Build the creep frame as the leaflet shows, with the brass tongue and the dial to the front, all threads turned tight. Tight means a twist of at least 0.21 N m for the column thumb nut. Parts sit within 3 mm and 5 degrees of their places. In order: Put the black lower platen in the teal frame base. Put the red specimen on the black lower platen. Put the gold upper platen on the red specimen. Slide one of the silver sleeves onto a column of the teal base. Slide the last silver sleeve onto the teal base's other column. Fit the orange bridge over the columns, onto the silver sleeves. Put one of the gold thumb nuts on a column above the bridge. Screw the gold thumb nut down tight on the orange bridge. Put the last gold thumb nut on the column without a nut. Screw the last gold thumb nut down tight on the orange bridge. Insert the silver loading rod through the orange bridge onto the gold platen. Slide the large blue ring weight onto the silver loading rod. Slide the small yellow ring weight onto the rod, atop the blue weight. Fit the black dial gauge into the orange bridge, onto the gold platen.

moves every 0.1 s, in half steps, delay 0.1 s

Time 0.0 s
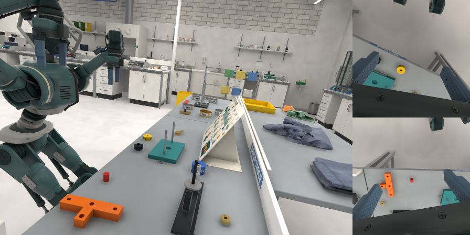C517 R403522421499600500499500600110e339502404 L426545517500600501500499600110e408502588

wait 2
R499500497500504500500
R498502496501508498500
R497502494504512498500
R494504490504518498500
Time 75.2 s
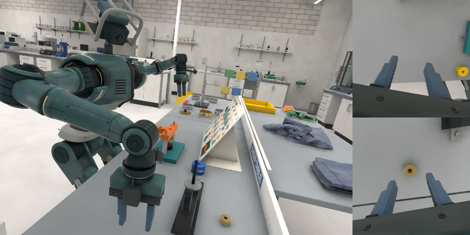C517 R486600347500600500599500483052e415529368 L517560562515599492451500413048e471527628

R496544500
R497556501
R498558499500498500500
R500550500
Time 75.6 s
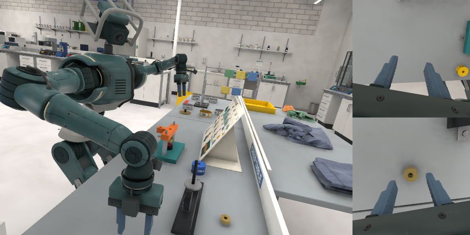C517 R485608347500600500599500483052e416531368 L517560562515599492451500413048e471527628

R500536500
R500518500
R500506500
hold
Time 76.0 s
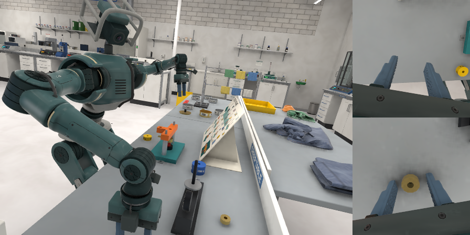C517 R485616347500600500599500484052e418532368 L517560562515599492451500413048e471527628

R500500500
R500500500500500500470
hold
hold
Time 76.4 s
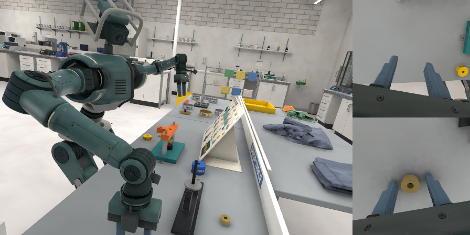C517 R485616347500600500599500484045e418532368 L517560562515599492451500413048e471527628

hold
hold
hold
R500494500
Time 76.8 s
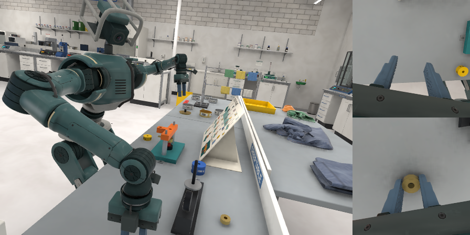C517 R485616347500600500599500484028e418532368 L517560562515599492451500413048e471527628

R501472505
R502446517501496498500
R503432543500486500500
R508428570500476500500
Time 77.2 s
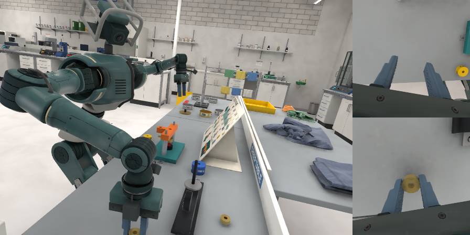C517 R486608350501600500599499487028e416532368 L517560562515599492451500413048e471527628

R512434588502472501500
R511438597502470501500
R512442599500468500500
R513442600500466500500
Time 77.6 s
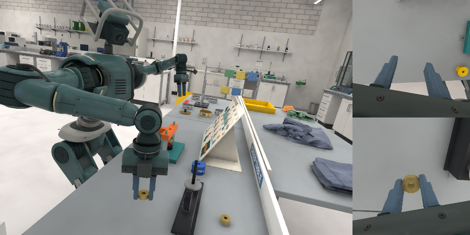C517 R488594369501600500600499508028e412530368 L517560562515599492451500413048e471527628

R512446602502466501500
R512450602502468501500e535474504
R512454607502466501500e544466507
R514456608500466500500
